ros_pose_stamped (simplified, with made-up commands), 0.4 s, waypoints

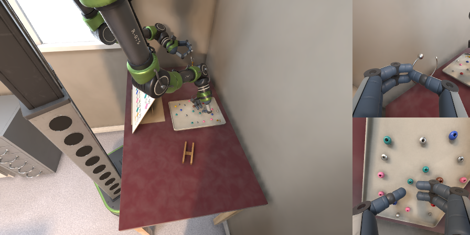R 492 -203 27, 0 0 -100, 8 100 0, 18, tips 0 -18 130, 12 17 131, -12 17 130. L 629 64 231, 63 -77 -14, -72 -51 -47, 0, tips 0 3 129, 12 -6 132, -12 -7 132. Base. Camera -38 -600 732, 42 49 -77, 78 -63 2
right_pose: {position: {x: 0.4924, y: -0.2032, z: 0.0273}, orientation: {x: 0.042, y: 0.999, z: 0.002, w: 0.001}}
right_gripper: {position: 0.0180}
right_thumb: {thumb_x: 0.0000, thumb_y: -0.0184, thumb_z: 0.1295}
right_index: {index_x: 0.0115, index_y: 0.0168, index_z: 0.1305}
right_middle: {middle_x: -0.0115, middle_y: 0.0167, middle_z: 0.1305}
left_pose: {position: {x: 0.6292, y: 0.0641, z: 0.2309}, orientation: {x: 0.581, y: -0.480, z: 0.645, w: 0.127}}
left_gripper: {position: 0.0000}
left_thumb: {thumb_x: 0.0000, thumb_y: 0.0029, thumb_z: 0.1289}
left_index: {index_x: 0.0115, index_y: -0.0061, index_z: 0.1316}
left_middle: {middle_x: -0.0115, middle_y: -0.0067, middle_z: 0.1316}
base: {forward: 0.0000, left: 0.0000, turn_left: 0.000}

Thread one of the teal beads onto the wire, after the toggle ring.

right_pose: {position: {x: 0.4922, y: -0.2032, z: 0.0268}, orientation: {x: 0.041, y: 0.999, z: 0.000, w: 0.001}}
right_gripper: {position: 0.0183}
right_thumb: {thumb_x: 0.0000, thumb_y: -0.0184, thumb_z: 0.1296}
right_index: {index_x: 0.0115, index_y: 0.0174, index_z: 0.1310}
right_middle: {middle_x: -0.0115, middle_y: 0.0173, middle_z: 0.1310}
left_pose: {position: {x: 0.6290, y: 0.0638, z: 0.2311}, orientation: {x: 0.581, y: -0.480, z: 0.645, w: 0.127}}
left_thumb: {thumb_x: 0.0000, thumb_y: -0.0031, thumb_z: 0.1249}
left_index: {index_x: 0.0115, index_y: -0.0001, index_z: 0.1276}
left_middle: {middle_x: -0.0115, middle_y: 0.0003, middle_z: 0.1277}
base: {forward: 0.0000, left: 0.0000, turn_left: 0.001}
